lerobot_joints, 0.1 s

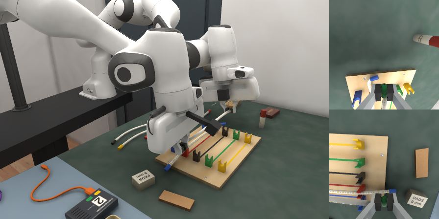R joints 13 49 4 76 -5 47 24, 804 -152 80, 15 3 -99, -10 -99 -4, 9. L joints 6 55 12 69 -13 44 -74, 840 164 73, 22 -6 -97, 97 -7 23, 9. Camera 1024 -620 397, -46 80 -38, 87 49 -1
{"right_j1.pos": 13.1, "right_j2.pos": 48.6, "right_j3.pos": 3.7, "right_j4.pos": 75.9, "right_j5.pos": -5.0, "right_j6.pos": 46.8, "right_j7.pos": 24.2, "right_grip.pos": 11, "left_j1.pos": 5.7, "left_j2.pos": 54.5, "left_j3.pos": 12.2, "left_j4.pos": 69.0, "left_j5.pos": -12.9, "left_j6.pos": 44.1, "left_j7.pos": -74.2, "left_grip.pos": 11}

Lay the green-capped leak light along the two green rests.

{"right_j1.pos": 13.0, "right_j2.pos": 55.5, "right_j3.pos": 2.6, "right_j4.pos": 65.7, "right_j5.pos": -6.6, "right_j6.pos": 46.2, "right_j7.pos": 22.0, "right_grip.pos": 0, "left_j1.pos": 6.8, "left_j2.pos": 61.3, "left_j3.pos": 11.5, "left_j4.pos": 60.1, "left_j5.pos": -13.6, "left_j6.pos": 39.3, "left_j7.pos": -74.2, "left_grip.pos": 0}
